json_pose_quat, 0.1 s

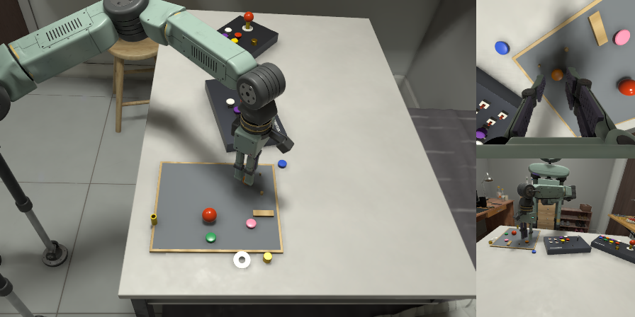R 793 -120 50, 0 0 -100, -59 -81 0, 34. Camera 649 -707 789, 13 64 -76, 99 -11 7
{"arm": {"position": [0.793, -0.120, 0.050], "rotation": [0.001, -0.951, 0.310, 0.000], "gripper": 0.034}}

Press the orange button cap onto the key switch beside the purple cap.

{"arm": {"position": [0.793, -0.123, 0.050], "rotation": [0.000, -0.951, 0.310, -0.001]}}
